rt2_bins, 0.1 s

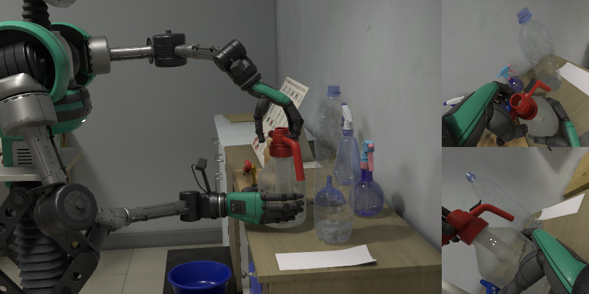R 567 -76 933, 87 49 0, 49 -87 2, 96, tips 15 -18 120, 21 110 121, 4 112 121, -12 109 121, -28 106 101. L 561 -59 1067, 0 -6 -100, -100 10 0, 60, tips 16 -11 124, 21 -90 125, 4 -83 125, -13 -82 122, -27 -83 110. Base. Camera 363 -1371 1331, 5 98 -21, 100 -6 -5

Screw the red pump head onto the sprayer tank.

0 128 128 128 128 128 128 0 128 128 128 128 128 128 128 128 128 128 128 128 128 128 128 128 128 128 128 128 128 93 128 128 128 128 130 128 128 128 128 128 128 128 128 128 128 128 128 128
